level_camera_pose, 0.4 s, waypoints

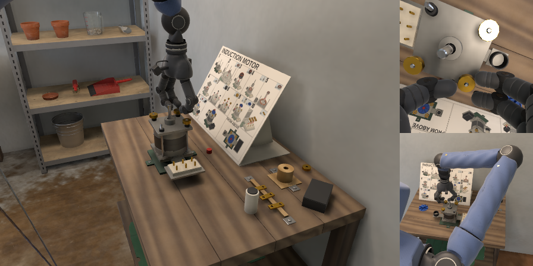R -66 395 892, 0 100 0, -65 0 76, 21, tips 0 -24 158, 15 20 159, -15 18 159. Base. Camera 542, 0 47 88, 100 0 0
R484599473500600500435500576021t500500500i500500500m500500500 B500500500

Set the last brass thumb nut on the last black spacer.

R493592466500600500436500577039t500492501i500510500m500512500
